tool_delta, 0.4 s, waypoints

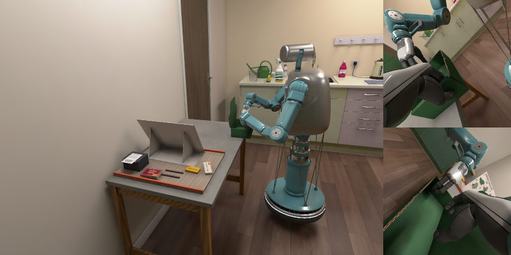R 378 680 1793, -28 96 9, -46 -5 -89, 58, tips 15 10 125, 21 85 125, 4 81 125. L 384 728 1666, -4 98 17, -30 15 -94, 5, tips 15 -38 123, 21 -58 124, 4 -59 124. Base. Camera 771, -2 37 93, 100 6 0

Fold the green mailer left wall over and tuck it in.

R498523491496503508487t500506500i500492500m500492500 L500500500500500500495t502491497i500507497m500506497 B500500500
